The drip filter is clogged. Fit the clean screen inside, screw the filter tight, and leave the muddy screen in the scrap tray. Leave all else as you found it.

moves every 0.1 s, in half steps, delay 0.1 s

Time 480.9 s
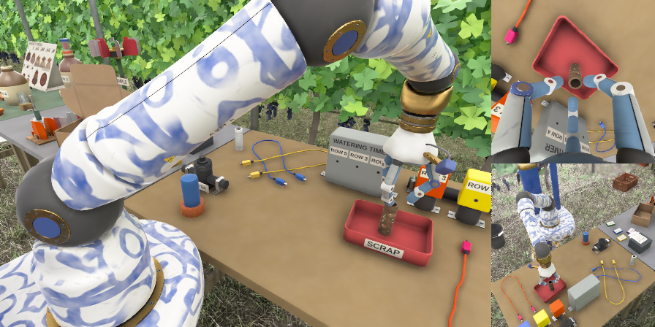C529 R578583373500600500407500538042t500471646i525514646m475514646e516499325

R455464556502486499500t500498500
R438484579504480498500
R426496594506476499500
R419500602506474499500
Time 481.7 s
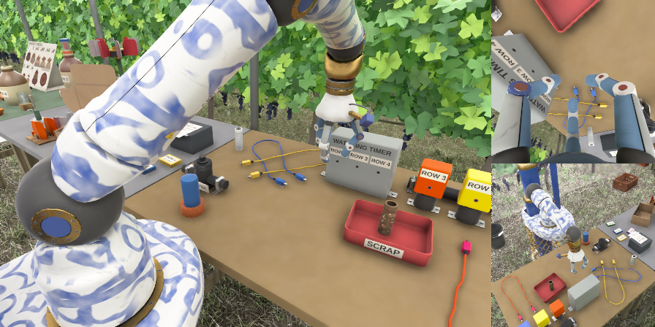C529 R548578412503600508400502506045t500469647i526515646m474515647e508492339

R420498604507474496500e492510549
R420500604506474494500
R419498602506474494500
R419498602505474497500
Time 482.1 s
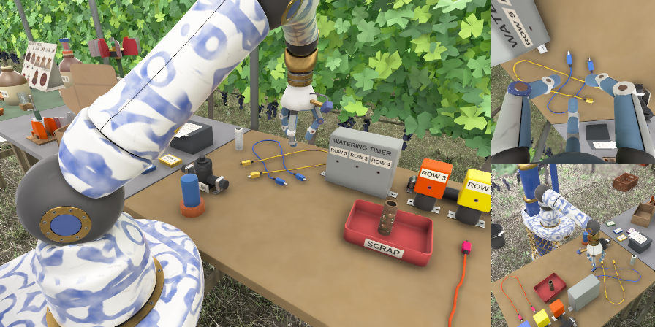C529 R531578434504599512401506486045t500469647i526515646m474515647e506495352

R419500602507474496500
R421500602506474494500
R421498602506474494500
R420498604508474494500
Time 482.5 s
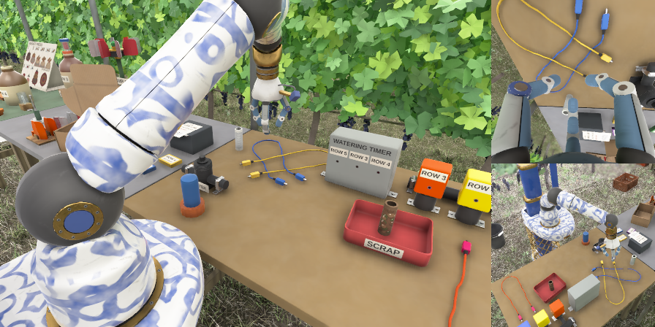C529 R514578457505599516406510467045t500469647i526515646m474515647e500501368

R419500602508474494500
R422504601507476492500
R434520585505480493500
R449534566504484495500
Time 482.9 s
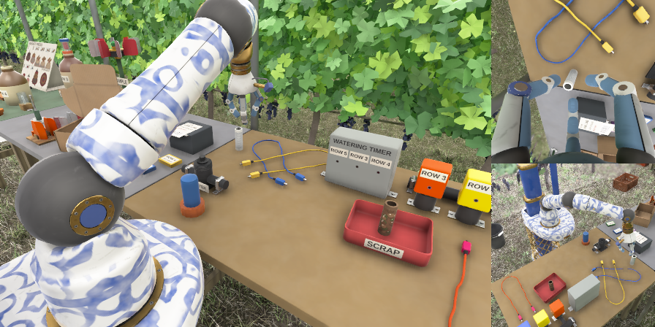C529 R496581480506598521415516450045t500469647i526515646m474515647e489510384

R468536542504488498500
R485528522504494498500
R495514507
hold
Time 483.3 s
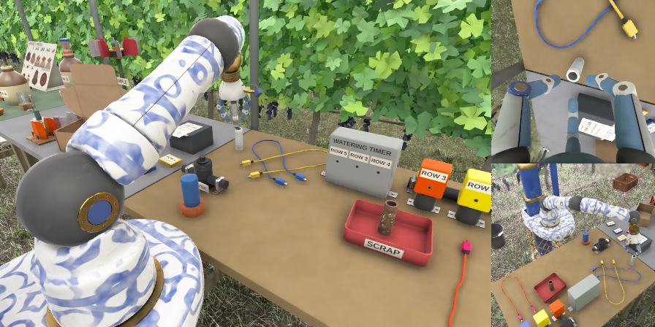C529 R492586484506597523417518447045t500469647i526515646m474515647e486516389

hold
hold
hold
R507504496e510506497
R512512493
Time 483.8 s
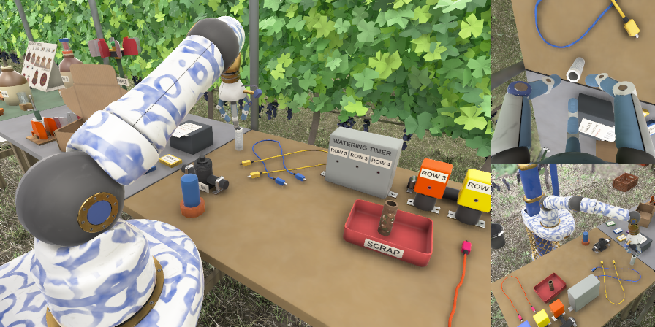C529 R493585484506597523417518447045t500469647i526515646m474515647e487516389

R512528498
R509544504
R505552509
R501546506
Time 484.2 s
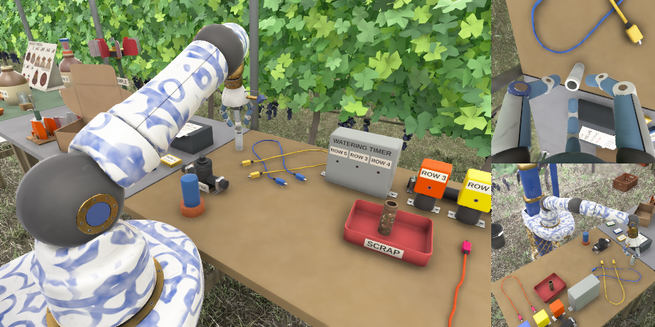C529 R495593484506597523417518447045t500469647i526515646m474515647e488521390

R500534504
R501522502
hold
hold
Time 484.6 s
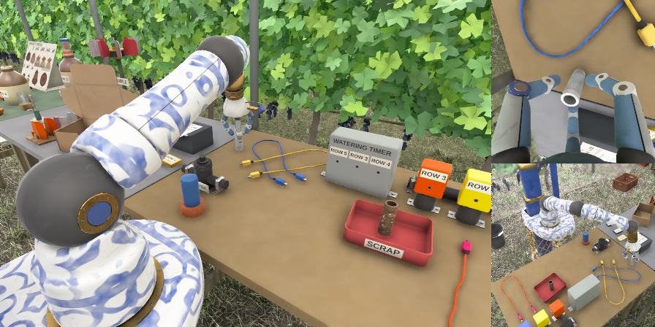C529 R495600485506597523417518447045t500469647i526515646m474515647e488523391

hold
R500500500
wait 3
Rt500505500i496498500m505497500
Rt500511500i491495500m510495500
Rt500512500i490495500m511494500
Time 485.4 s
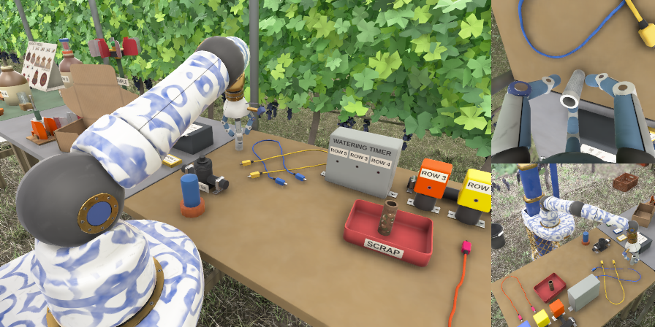C529 R495600485506597523417518447041t500472647i525514646m476514647e488523391

Rt500512500i490494500m511494500
Rt500511500i490494500m510494500
Rt500502499i497498499m504497498
Rt500507495i490494494m512493492
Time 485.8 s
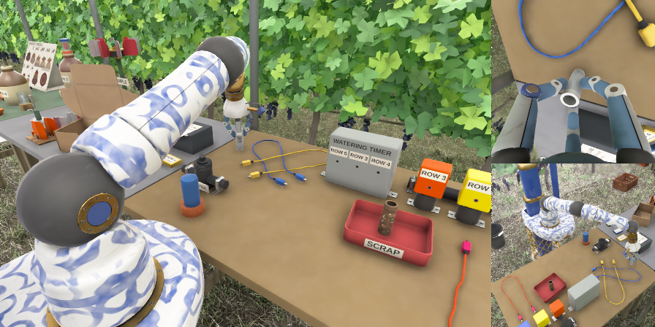C529 R495599485506597523417518447023t500482648i517510648m483510649e488523391

Rt500513492i484490489m519489487
Rt500515491i482490488m519489487
Rm518490489
Rt500514493i482491490
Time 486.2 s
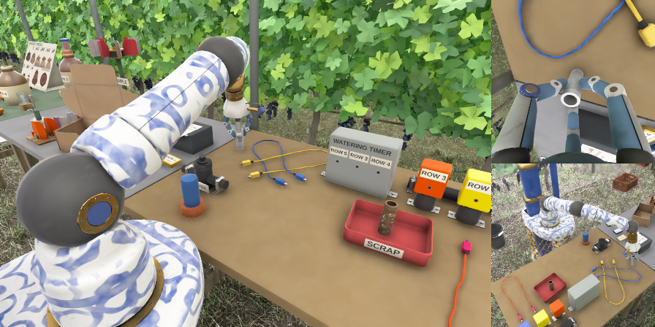C529 R495600485506597523417518447020t500482646i517510646m485509646e488523391

hold
Ri483490490
R499494498
R499482498
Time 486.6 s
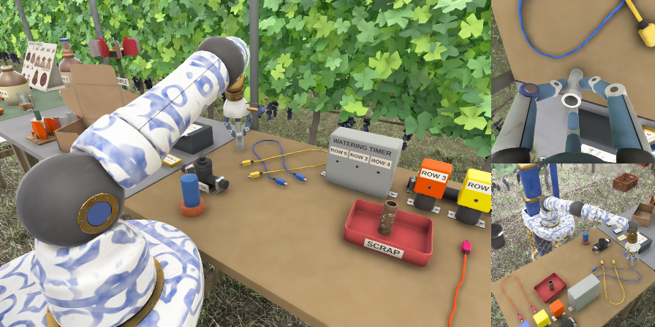C529 R495599485506597523417518447020t500482646i517510646m485509646e488523391

R498470496
R500460496
R500450496
R499444494
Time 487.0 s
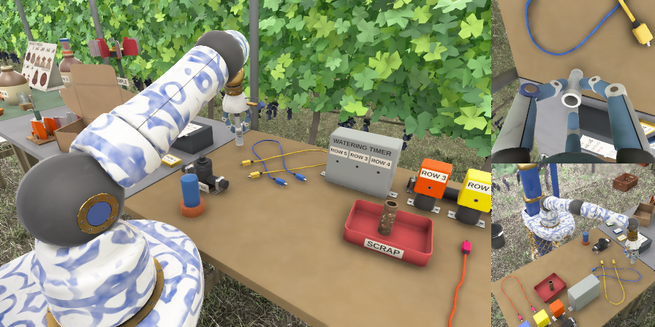C529 R495591484506597523417518447020t500482646i517510646m485509646e488519389

R499432494
R498416492
R492414481497498499500
R487428466497492499500
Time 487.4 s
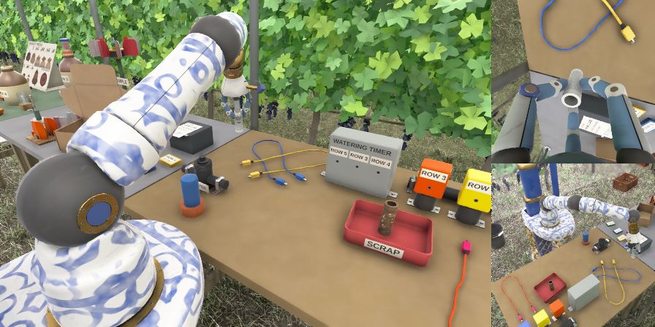C529 R494577483506597523417518447020t500482646i517510646m485509646e486511386

R478452446497484499500e521446450
R465476421495478498500
R456492401495472498500
R450500390493468499500
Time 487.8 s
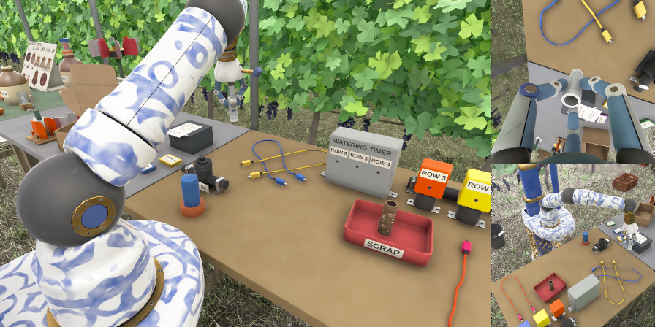C529 R487568466505598521427518434020t500482646i517510646m485509646e490497372

R449502387493466499500
R449500387493466499500
R449500389491466500500e502454424
R453504396491468500500e502464431
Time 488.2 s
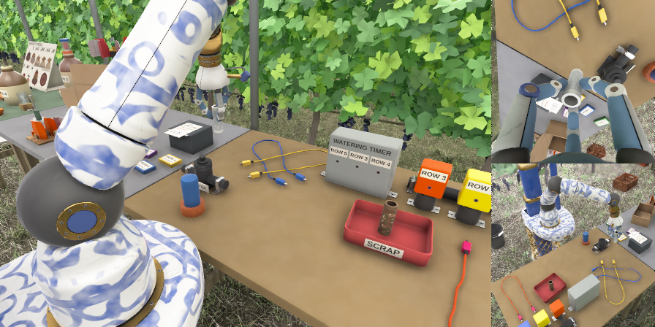C529 R477568445502598519443517420020t500482646i517510646m485509646e491484354

R463514418494474501500
R474526443496482502500
R486532469496490502500
R493528488
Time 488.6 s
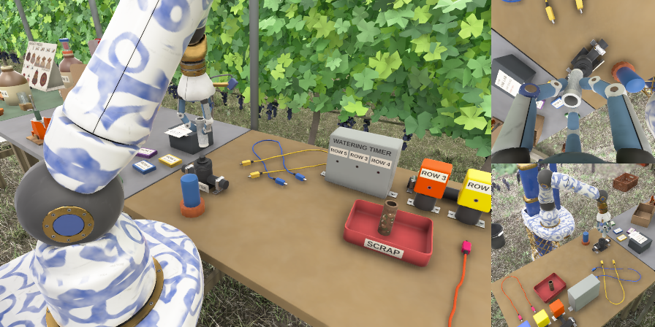C529 R470572430499599516457514411020t500482646i517510646m485509646e491481347

R498516496
hold
R500500500
Ri482489489m517489490
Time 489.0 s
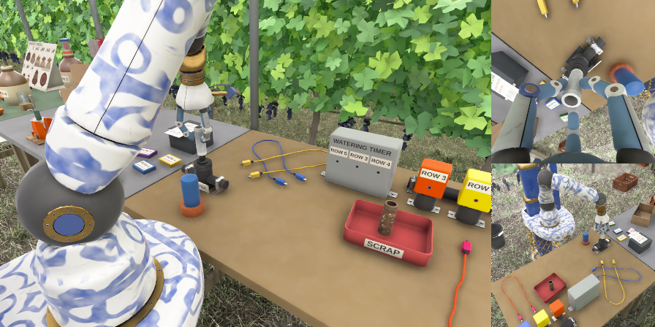C529 R470575429499599515458513410020t500482646i517510646m485509646e491481347

hold
hold
R500500500t500519490i476486484m523486484
R500504500498500501500t500520490i475485483m525485483
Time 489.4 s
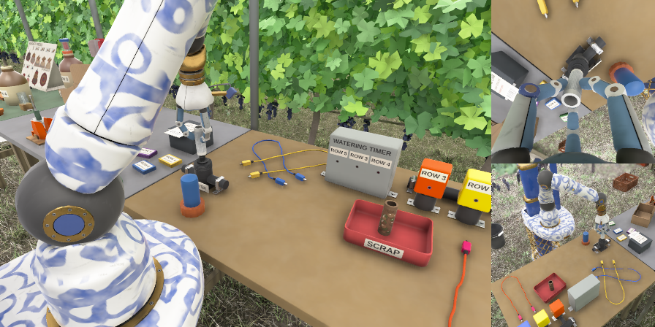C529 R470575429499599515458513410020t500482646i516510646m485508646e491481348

R500506500t500520489i474485482
R501506502497500504500
R501506502
R502508499
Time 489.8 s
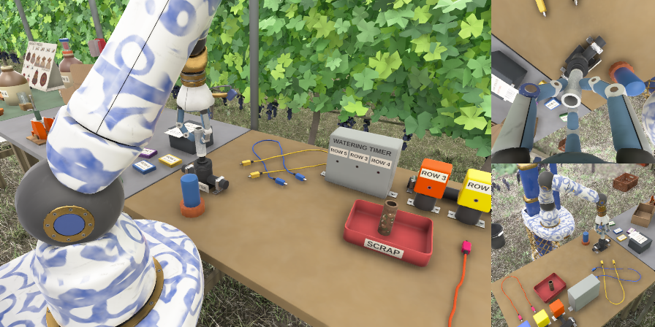C529 R470577429497599513458511410020t500482645i516510646m485508646e493483349

R500508500
R500510500
R500510500
R499510498
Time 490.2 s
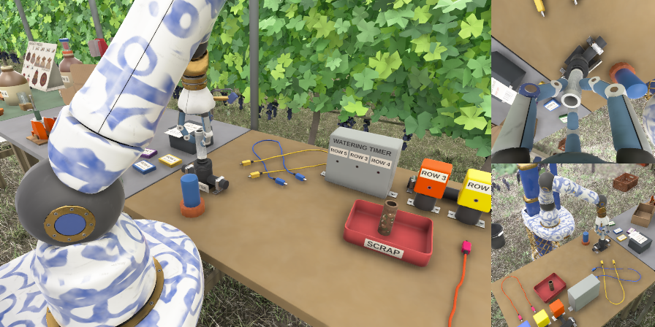C529 R470578429497599513458511410020t500482645i516510645m485508646e493483350

R499510498
R500510500i475484483m526486483
R500510500
R500512500
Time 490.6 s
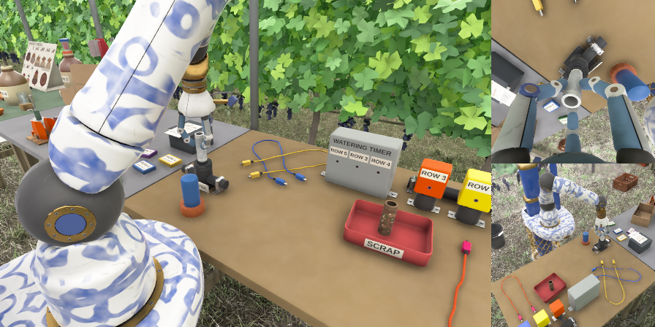C529 R470580429497599514458511410020t500482645i516510645m485508646e493484350

hold
R500510500
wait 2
R501500502i475484483m525488484
hold
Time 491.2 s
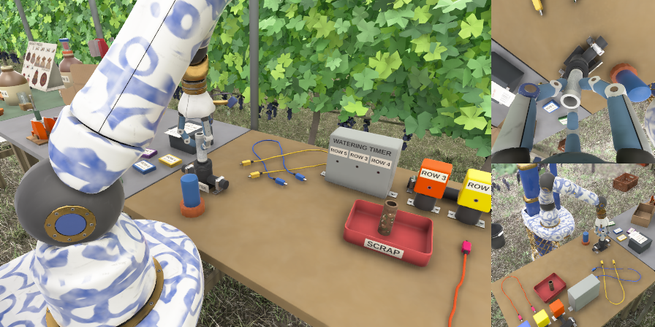C529 R470580429497599514458511410020t500482646i516509645m485507645e493484350

hold
R500502500
R500500500
hold
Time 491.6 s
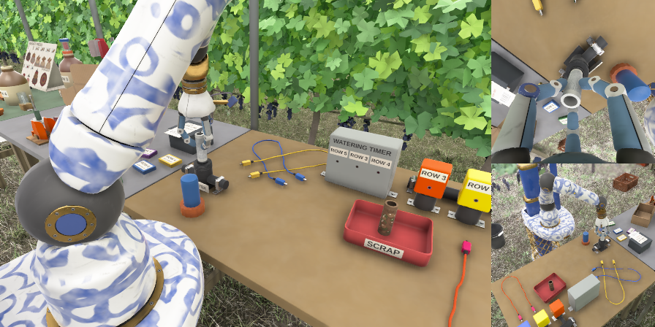C529 R470580429497599513458511410020t500482646i516509645m485508645e493484350

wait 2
Rt500520490i476485484m524488485
R500504500t500510496i488492494m512494494
R502508499500498500500t500499500i499500500m501500500
R502508499i501500500m499501500
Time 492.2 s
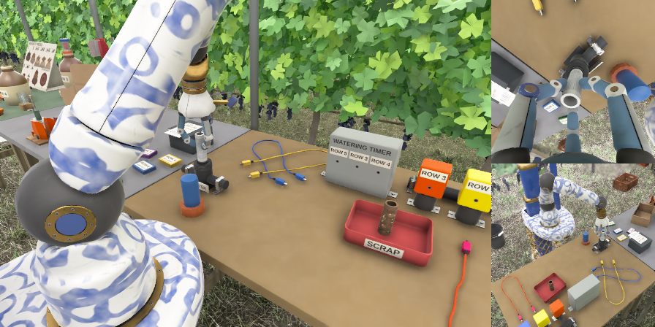C529 R470580429497599514458511410021t500481646i517509645m485508646e493484350

R502506499500498500500t500499500i501501500m499501500
R500492500t500499500i502501500m499501500
R500474500t500497500i503501500m498501500
R502450499t500490500i509505500m490506500
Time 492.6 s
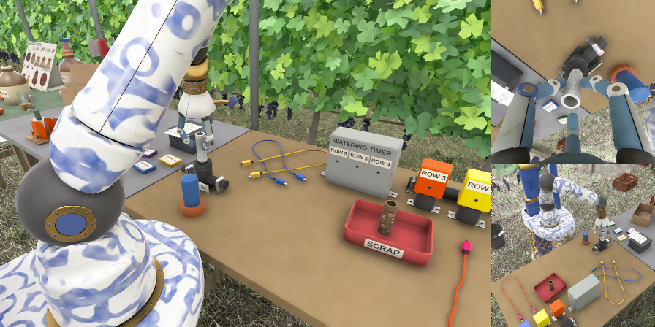C529 R470577429497599514459511409028t500478646i520511646m482510646e493483349

R500432496500502500500t500485500i513508500m486509500
R499434485497510499500t500487500i511507500m487508500
R497448472496518500500i507505500
R493474445492530502500i503502500
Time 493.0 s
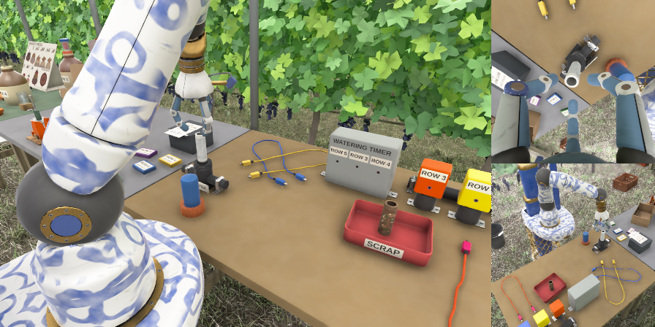C529 R470565426498599513453510412056t500464646i531518646m469518646e488478343

R492498418488544502500i501501501
R488524402485552501500
R487544400485554501500
R491558419488544502500
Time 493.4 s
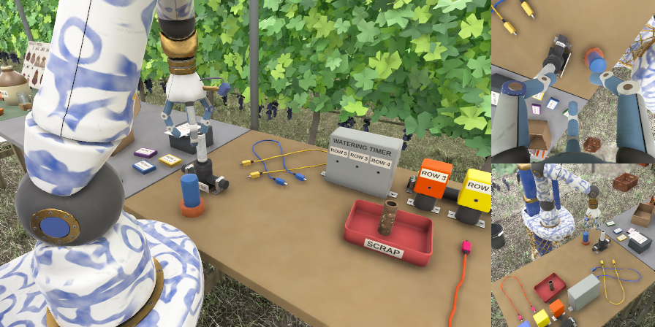C529 R467569406500600504425503434058t500463646i532519647m468518646e476470332

R495564444491530500500
R497552470495516498500
R499534485497508499500
R499516494
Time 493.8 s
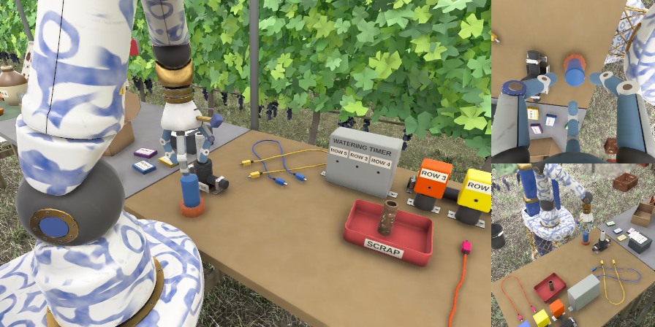C529 R466580398500600500416500446058t500463646i532519647m468518646e474470333

hold
hold
hold
hold
R500512500
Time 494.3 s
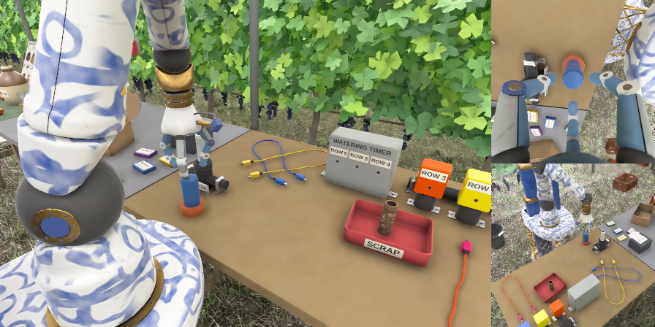C529 R466581398500600500415500447058t500463646i532519647m468518646e475470333

R500526500
R500550500
R500570500
R500570500
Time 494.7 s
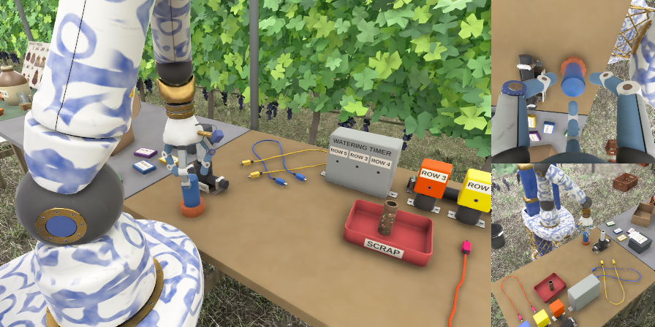C529 R467594398500600499416500447058t500463646i532519647m468518646e480473340

R497560499
R497542499m500500501
R500526500
hold
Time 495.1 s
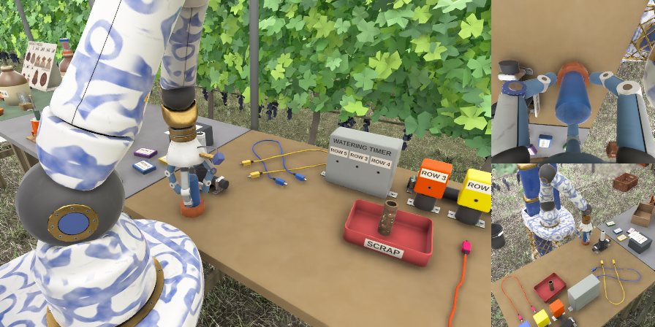C529 R466602398500600500415500447058t500463646i532519647m468518647e484477348

R500502500
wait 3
Rt500505501i495497500m506497500
Rt500510501i490494500m510494500
Rt500512500i489494500m511494500
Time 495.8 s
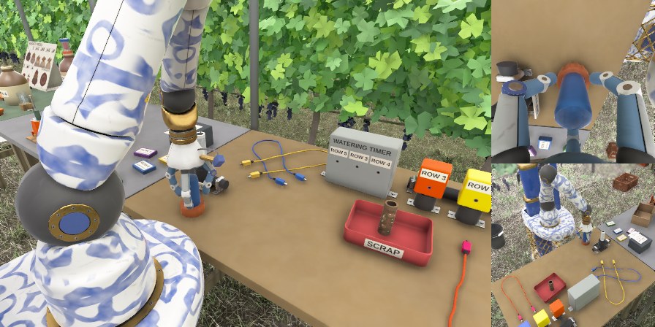C529 R466602398500600500415500447053t500465647i530517647m470517647e484477348

Rt500513500i489494500m511494500
Rt500513500i489494500m509495500
Rt500506497i492495496m509495496
Rt500516491i478487487m523486486
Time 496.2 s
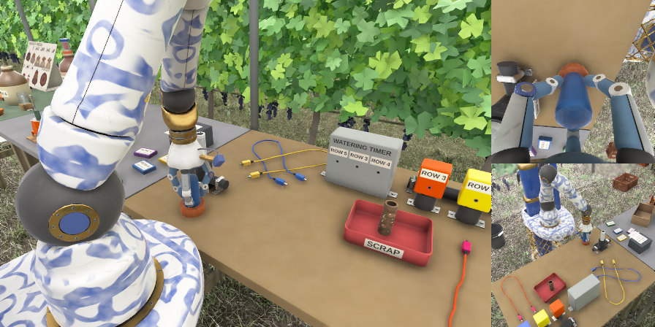C529 R466601398500600500415500447037t500475649i523514649m476514649e484477348

Rt500526484i467480476m534480475
Rt500529484i465480475m536480474
hold
Rt500528485m535481476
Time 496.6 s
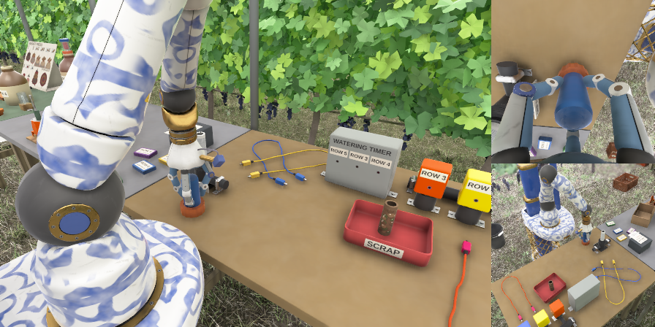C529 R466602398500600500415500447035t500475646i523513647m478513647e484477348

Rt500527485
hold
R500494500
R500482500
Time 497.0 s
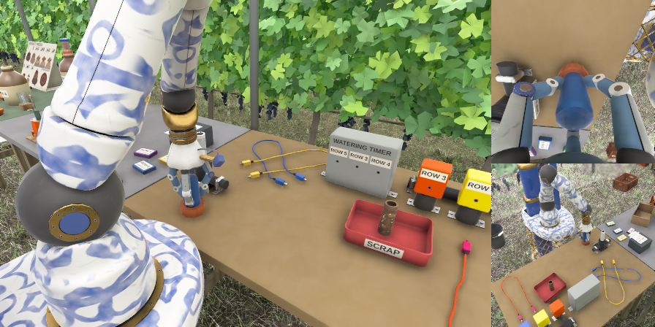C529 R466601398500600500416500447034t500476646i523513647m478513647e484477348

R501462502
R502438504
R501416506
R502394508
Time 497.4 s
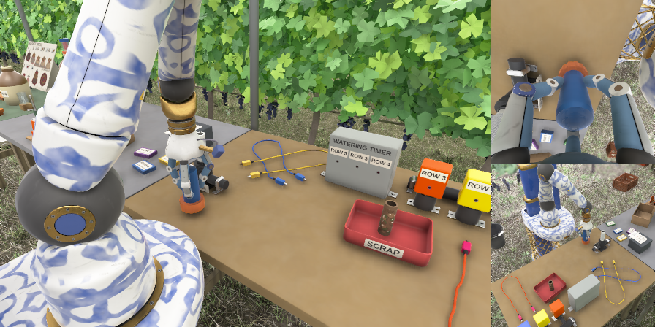C529 R467592398500600500415500447034t500476646i523513647m478513647e479472339

R501382511e449472439
R501380515498496501500e455480449
R504390529498486501500i465482476e479492477
R507410551498474501500
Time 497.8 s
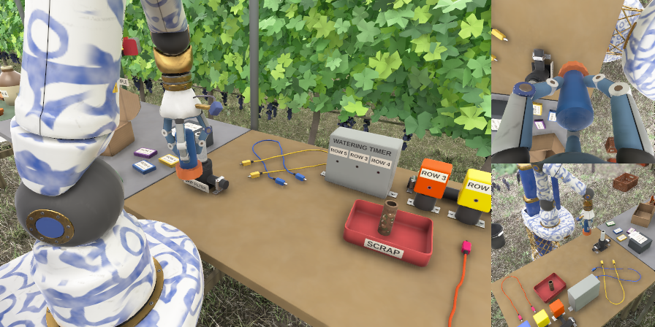C529 R467567401500600500417500445034t500476646i523513647m478513647e469468329

R509434577500458500500
R512464598500444500500
R512490598499444498500
R510504586501452497500
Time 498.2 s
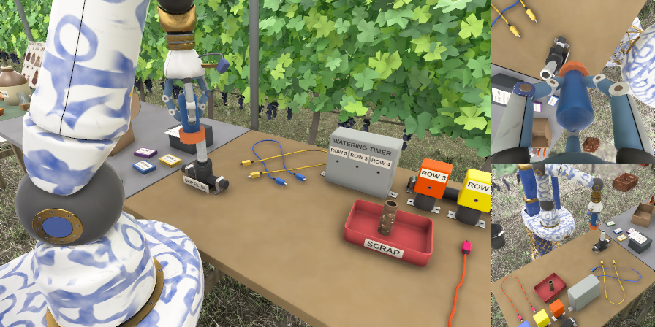C529 R469555418500600499439500420034t500476646i522513647m478513647e483475343

R507510560502466499500
R503516530502482499500
R502516512
R499508503502498499500
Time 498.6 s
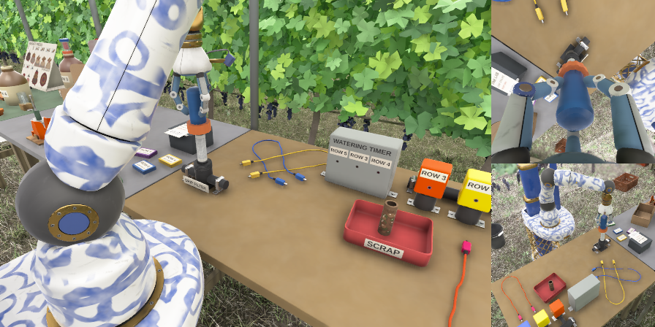C529 R470558429501600500458500409034t500476646i522513647m478513647e488481352

hold
hold
hold
hold
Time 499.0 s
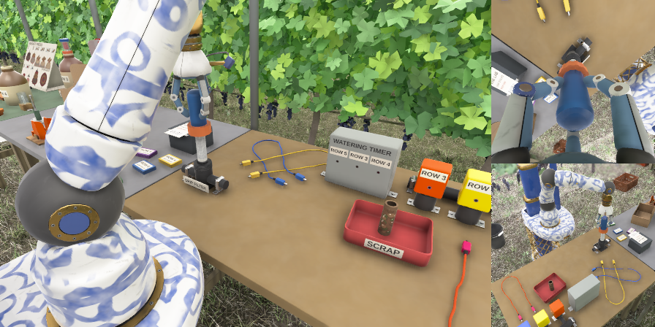C529 R470558429501600500458501409034t500476646i522513647m478513647e488481351

R503508501
R504518503t500526486i465482475
R502526504497500499500
R501532502
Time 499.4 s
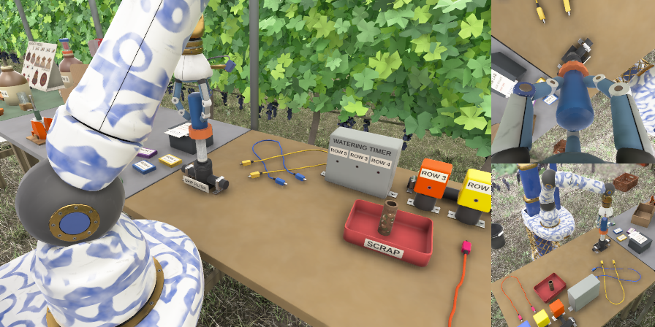C529 R471562429502600499458500409034t500476646i522513646m478513647e489482353

R500544500
R500552500
R500558500
R499560498t500526487m536482476
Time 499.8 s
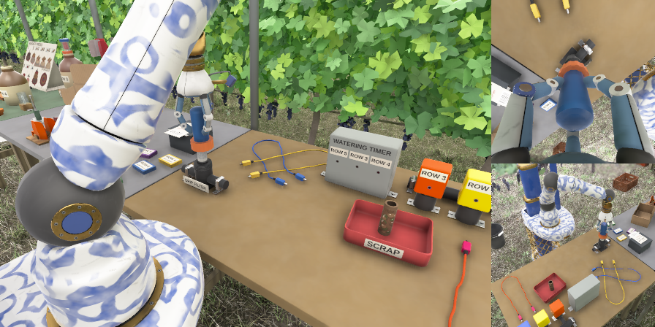C529 R470573430502600499458500409034t500476646i522513646m478513647e491485356

R501546497
R499530498
R500520500
R500518500
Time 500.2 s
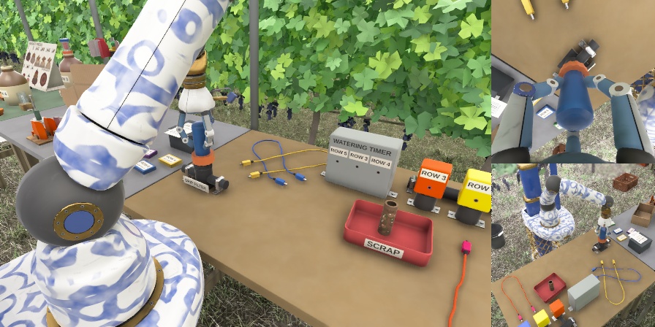C529 R471581429502600499458500409035t500476646i522513646m478513647e492487359

R500518500
R500516500
R502518499
R503522501
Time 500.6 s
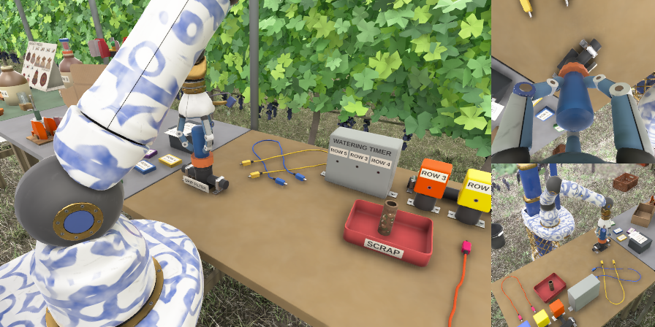C529 R470584429502600499458500409034t500476646i522513646m478513647e492488360

R503518501
Rt500526486i466480478m534480477
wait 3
R502510499t500514494i481489491m519489491
R502504499500498500500t500499500i499500500m501500500
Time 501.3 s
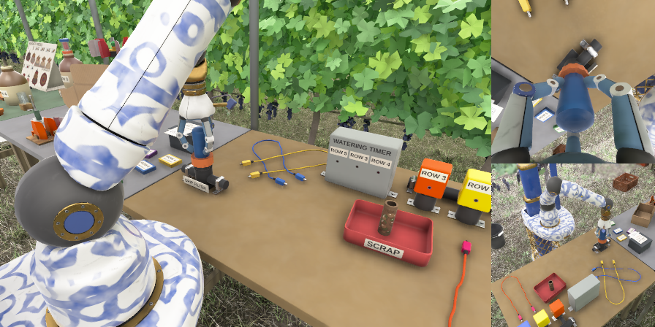C529 R470584429502600499458500409035t500476646i522514646m477513646e492488360

R503500501i501500500m500501500
R503498501500496500500t500499500i501500500m499501500
R500500500500482500500t500499500i501500500
R500506500500468500500t500498500i502501500m499500500
